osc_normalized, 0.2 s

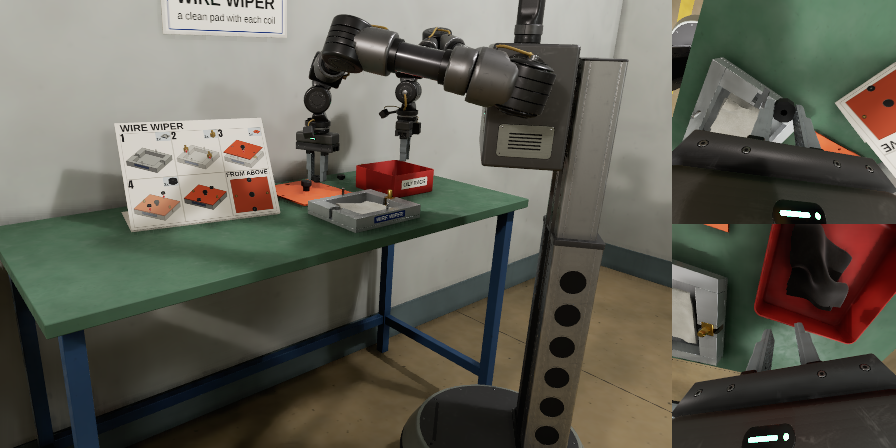R 360 -340 138, 0 0 -100, -12 -99 0, 30. L 560 24 137, 0 0 -100, 97 -26 0, 27. Base. Camera 182 1459 481, 21 -93 -31, -97 -23 2

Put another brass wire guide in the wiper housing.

[0.000, -0.002, -0.001, 0.000, 0.000, 0.000, 0.46, 0.000, 0.000, 0.000, 0.000, 0.000, 0.000, 1.00, 0.051, 0.001, 0.104]
